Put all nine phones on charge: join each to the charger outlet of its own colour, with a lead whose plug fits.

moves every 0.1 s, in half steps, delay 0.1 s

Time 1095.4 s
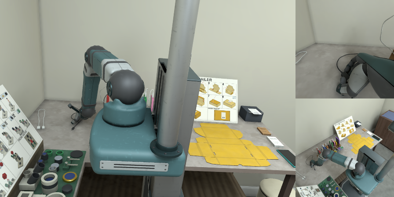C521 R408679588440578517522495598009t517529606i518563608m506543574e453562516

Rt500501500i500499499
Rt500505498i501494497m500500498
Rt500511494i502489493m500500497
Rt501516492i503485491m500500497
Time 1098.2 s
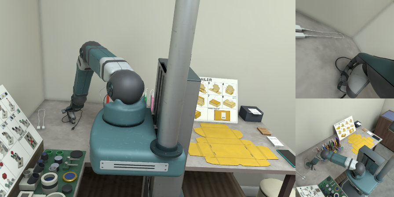C521 R405679585504599510441495581004t518533606i518560608m506545563e449557513

R496502495516472483500
R497502497516472483500t500504498
R498502499518472484500
R499502496518474484500
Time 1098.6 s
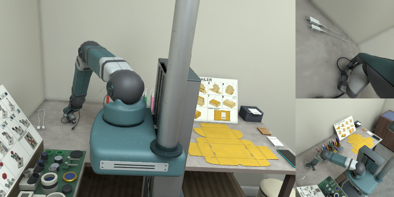C521 R405679585514596523425495566004t518533606i518560608m506545563e447557513

R499502496521474486500
R499502498523474485500
R499504498523476485500
R501504498523476487500
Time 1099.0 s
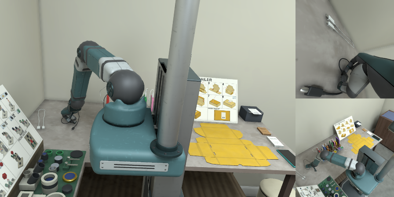C521 R405679585518589542413495549004t518533606i518560608m506545563e446557512

R501504498526478488500
R501504498528478488500
R501504498528480490500
R501504498530482489500
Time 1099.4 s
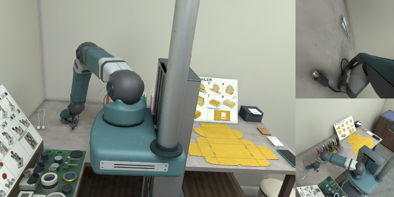C521 R405678585518577561405496532004t518533606i518560608m506545563e445558512

R501506498531482491500
R501504498529486492500
R499504498519492494500
R500504500
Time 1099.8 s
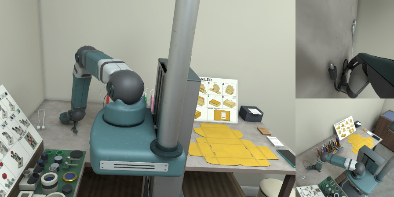C521 R405678585515561578402497520004t517533606i518560608m506545563e445562511

hold
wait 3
Rt501508496i502488494
Rt501513493i503484490
R500496500498502501500t502513493
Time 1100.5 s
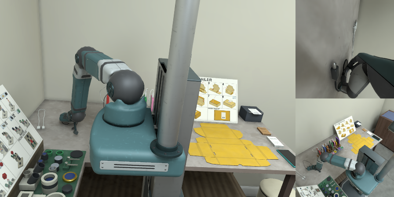C521 R405678585514560579402497520004t517533606i518560608m506545563e444563511

R500484500494502502500t502514493i504483490
R501462502488506503500t501513493i501485491
R500444500481510508500t501509496i500489494m500500499
R501442483476514509500t501506497i502491496
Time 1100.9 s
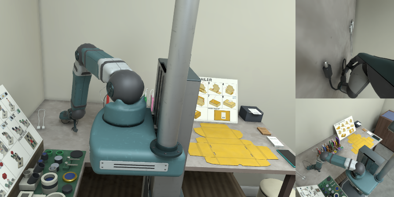C521 R405674585515563576402497522004t517533607i518559608m506545563e445558511

R504448465472516512500
R507452458470518513500t501507496i502490495
R507454458470518513500t501509495i502489493m500500501
R507454460470520513500t501511494i501488492
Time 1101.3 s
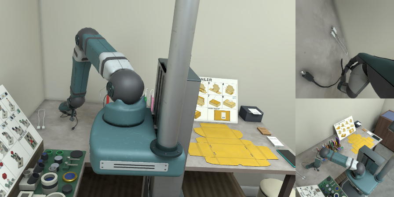C521 R405663578516579560406494533004t518533607i519559609m506545562e446541508

R507454460470520513500t501512494i502486492
R507454460472522512500t502514493i502485491
R508458462474520510500t501512493i503486492
R505474476483512505500t501514492i503485490
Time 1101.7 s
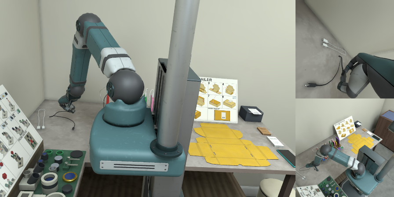C521 R407653569515591539413493549004t518533607i518559609m506545563e448527503

Rt501515491i503484489
Rt500512494i502487492m500500499
R501500502500500500500t501507497i500491495
Rt501506497
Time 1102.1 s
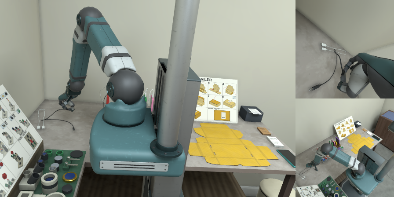C521 R408650565515594531416495554004t518533607i520559609m506545563e449523501

hold
hold
hold
R502454493498502501500t501510494i502489493m500500501
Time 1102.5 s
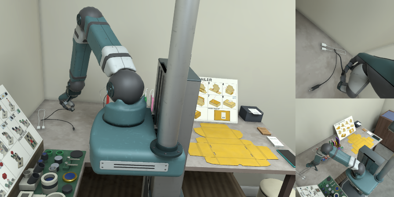C521 R408650565515594531416495554004t518533607i519559609m506545562e449523501

R506408486499502502500t501511494i502488493
R511392480497504503500t501513493i502486491
R511394482494506502500t501515492i501484490
R510394485494506502500t502517490i502482488
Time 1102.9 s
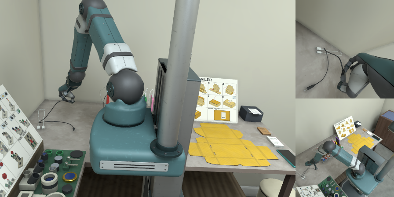C521 R409634563514594530417495556004t518533606i520559609m506545563e454511494

R511394482492508502500t502520488i504480486
R513394480488510503500t502522486i505478484
R513394481487514504500t502524484i505476482
R511396482485514505500
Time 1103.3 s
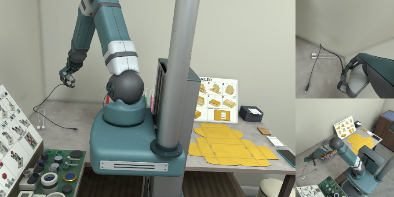C521 R411611558513596524421496561004t518533607i519559609m506545563e463497481

R511396480484514503500
R515394479484516503500
R514394477484516503500
R517398472488512501500
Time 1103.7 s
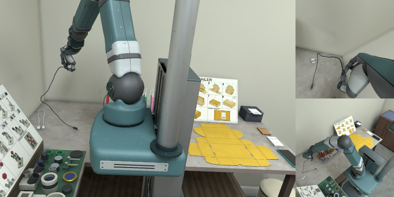C521 R414588553512599511428501570004t518533607i519559609m506545563e472488468

R521402467490510501500
R525406459
R530410452496502501500
R530412447
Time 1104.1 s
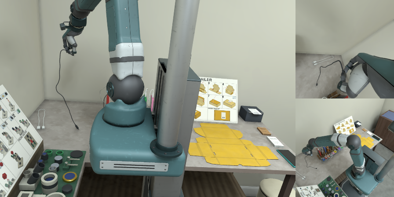C521 R418566545511599503434505575004t518533607i519559609m506545563e480483455

R531420449
R518452470
R505484490
Rt502522485i504477483
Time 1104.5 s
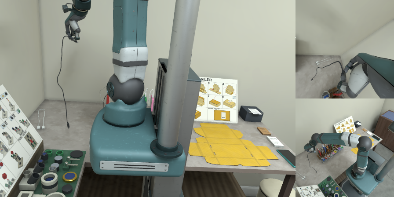C521 R424550535511599503434505575004t518533607i519559609m506545563e488481442

Rt502519488i504481486m500500499
Rt501515491i503484489m500501498
Rt500511493i502487492m500500498
Rm500500499
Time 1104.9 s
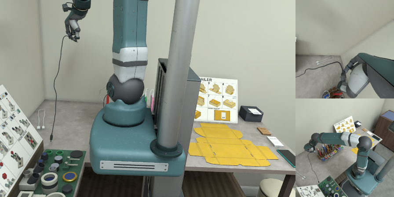C521 R424550535511599502434506575004t519533607i518559609m506546562e488481442

Rm500499501
B497500500
B491500500
B484500500
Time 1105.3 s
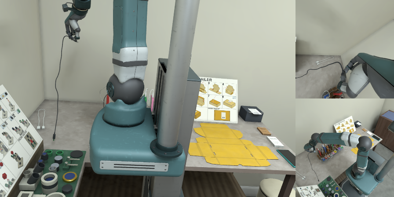C521 R424550535511599502434506575004t518533607i518559609m506545562e489481442

B476500500
B469500501
B462500501
B456500501
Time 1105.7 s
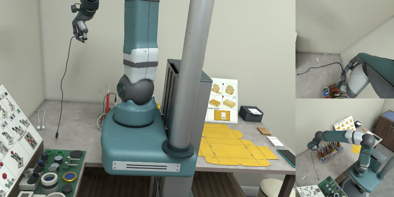C521 R434550536511599502434506575004t518533607i518559609m506545562e499481443

B450500501
B445500501
B441500501
B437500501
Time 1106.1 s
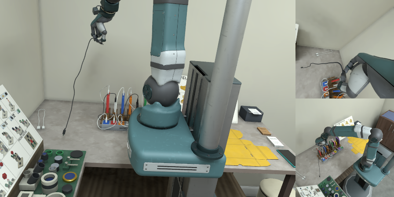C521 R455550537511599502433506574004t518533607i518559609m506545562e520481444

B434500501
B432500501
B430500501
B429500501
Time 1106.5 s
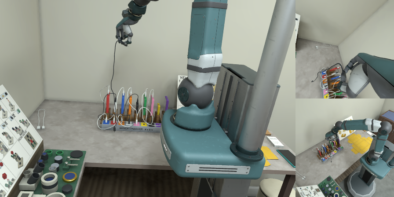C521 R484550539511599502433506574004t518533607i518559609m506545562e549481446

B429500501
B430500501
B432500501
B434500501
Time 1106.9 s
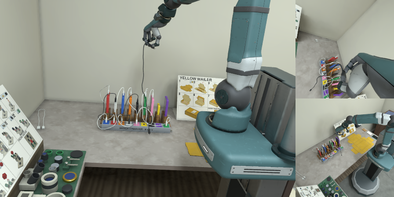C521 R515550541511599502433506574004t518533607i518559609m506545562e580481448

B438500501
B442500501
B446500501
B451500501
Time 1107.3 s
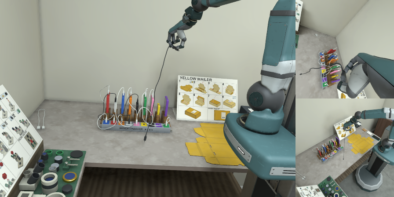C521 R542550543511599502433506574004t518533607i518559609m506545562e608481450

B457500500
B463500500
B470500500
B477500501
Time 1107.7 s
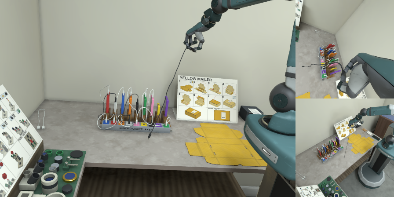C521 R562550544511599502433506574004t518533607i518559609m506545562e627481452

B484500500
B492500500
hold
hold
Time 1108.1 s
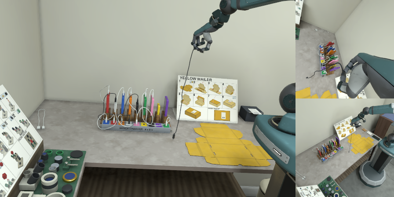C521 R569550544511599502433506574004t518533607i518559609m506545562e635481452

hold
R502500501500500500500
hold
hold
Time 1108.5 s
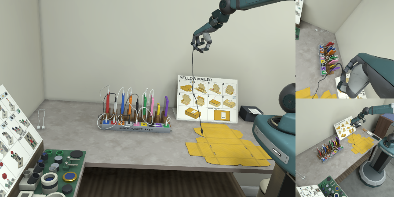C521 R569550544511599502433506574004t518533607i518559609m506545562e634481452

hold
hold
hold
hold
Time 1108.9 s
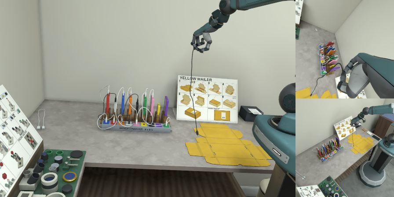C521 R569550544511599502433506574004t518533607i518559609m506545562e634481452

hold
hold
hold
hold
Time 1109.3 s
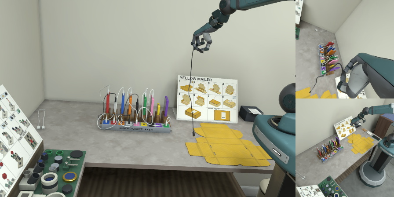C521 R569550544511599502433506574004t518533607i518559609m506545562e634481452

hold
hold
hold
hold
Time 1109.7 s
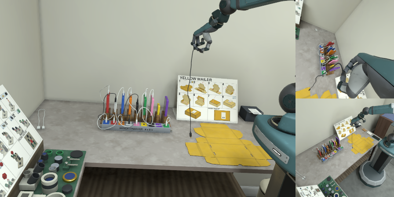C521 R569550544511599502433506574004t518533607i518559609m506545562e634481452

hold
hold
hold
hold
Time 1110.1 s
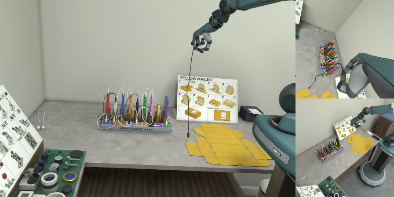C521 R569550544511599502433506574004t518533607i518559609m506545562e634481452

hold
hold
hold
hold
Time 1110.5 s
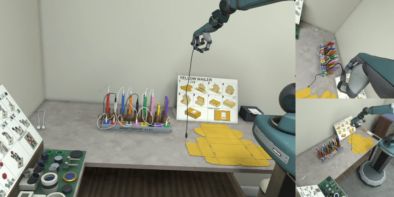C521 R569550544511599502433506574004t518533607i518559609m506545562e634481452

hold
hold
Rt499511494
hold
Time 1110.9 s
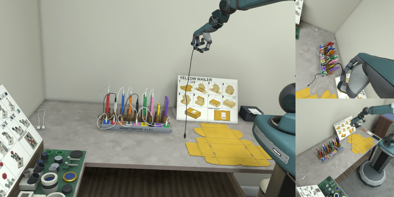C521 R569550544511599502433506574004t518533607i518559609m506545562e634481452

hold
hold
hold
hold
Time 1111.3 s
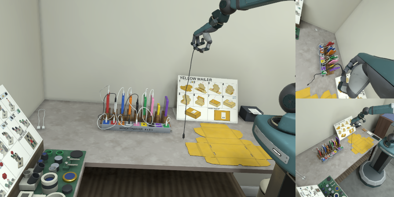C521 R569550544511599502433506574004t517533607i518559609m506545562e634481452

hold
hold
R472530498500494500500
R446560493500490500500
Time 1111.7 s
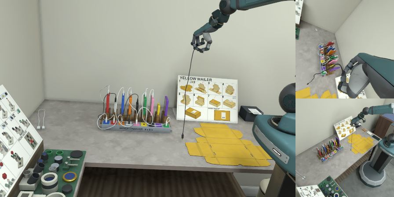C521 R569550544511599502433506574004t517533607i518559609m506545562e634481452

R442578494500490500500
R451584496500490500500t501513493i503485490
R457588496500492500500t502516491i504482488
R457588494501492502500t502518489i504481486
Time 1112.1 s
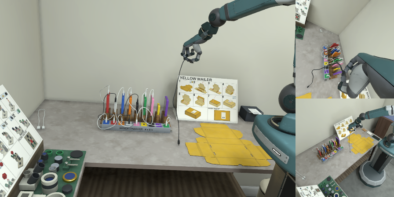C521 R558566544511599503427506568004t517533607i518559609m506545562e628482460

R453586495501492502500t503521487i505479484
R449582496501492502500t503523485i505477482
R443578498500492500500t504524485i506476481
R439576497500490500500
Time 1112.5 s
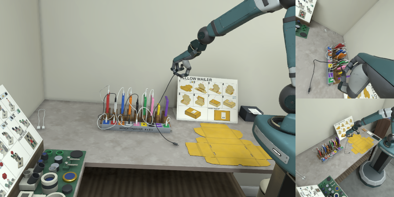C521 R548585543511599504423506564004t517533607i518559609m506545562e618485470

R437574498501490502500
R436572496501490502500
R436572494501490502500
R437572491501490502500
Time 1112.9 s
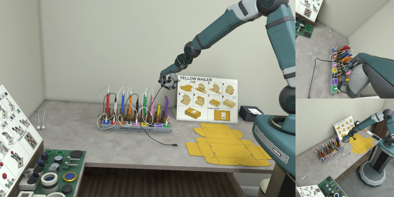C521 R535601543511599504419506558004t518533607i518559609m506545562e605493479

R436574490501492502500
R439572491499494502500
R447572497498502507500
R462572505495514512500
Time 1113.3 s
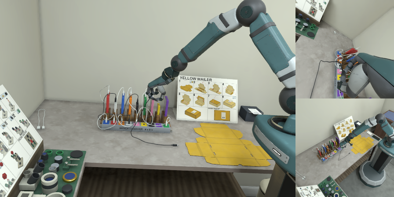C521 R521618542510599505415506553004t518532607i518559609m506545562e592503486

R478564511492522517500
R489556514491528519500
R494554516491530519500t501523485i505478483
R495556518489530520500t501519488i505481486
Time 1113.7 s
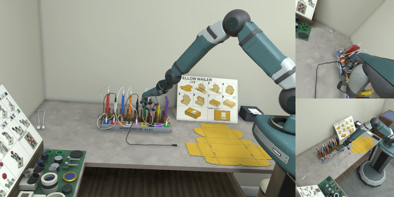C521 R515632544500600498424501565004t518532607i518559609m506545562e584513492

R495556518489528520500t500515491i503484489m500501499
R497554518490528522500t500512493i503486491
R497554518490528522500t500511494i503487492
R497554518490528522500m500500501
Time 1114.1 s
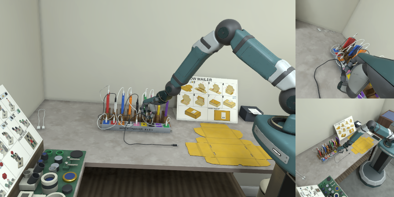C521 R513644547483598492440496580004t518533607i519559609m506546562e581523497

R498552521490528522500m500499501
R500544527492526521500
R503532532492526523500
R505520538492528523500
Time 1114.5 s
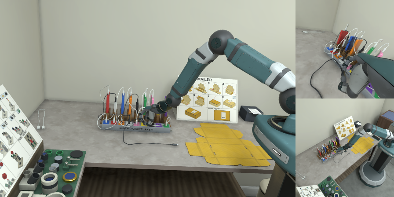C521 R512655552466593490459495591003t516533607i525558609m506545562e578533502

R508516541492526523500
R509516543495526524500t504511494
R510516541495526524500
R509514537494522523500
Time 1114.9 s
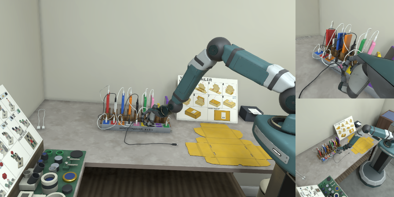C521 R512659561448585494479495598003t516533607i525557609m506545562e578541507

R507508525496514514500
hold
hold
hold
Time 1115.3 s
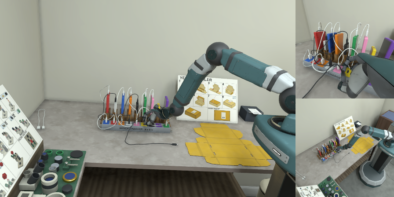C521 R513661566438579497491496600003t517533607i525558609m506545562e579545509

Rt504512493i496487491
hold
hold
Ri501488493
